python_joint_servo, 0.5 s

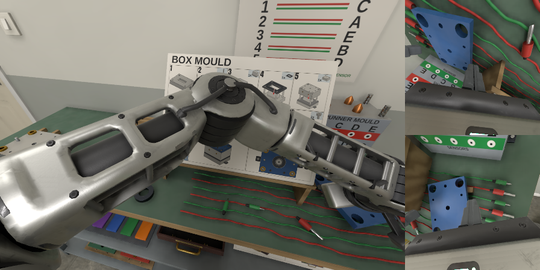R joints 94 55 -108 75 -64 49 -26, 585 -301 70, 36 39 -85, 61 -79 -10, 0. L joints 96 -20 -112 68 67 -70 126, 491 -168 70, 59 -1 -81, -37 88 -28, 0. Torso joints 396. Base. Head 24 36. Camera 120 36 444, 73 33 -59, 41 -91 0
right.servo_j([1.632, 0.953, -1.886, 1.301, -1.121, 0.849, -0.460])
right.gripper.move(0.000)
left.servo_j([1.677, -0.348, -1.954, 1.189, 1.161, -1.229, 2.191])
left.gripper.move(0.000)
torso.move(0.396)
base.move(0.000, 0.000, 0.000)
head.move(0.421, 0.636)

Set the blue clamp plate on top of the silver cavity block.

right.servo_j([1.590, 0.942, -1.889, 1.287, -1.117, 0.812, -0.480])
left.servo_j([1.603, -0.339, -1.943, 1.171, 1.085, -1.235, 2.186])
left.gripper.move(0.005)
torso.move(0.398)
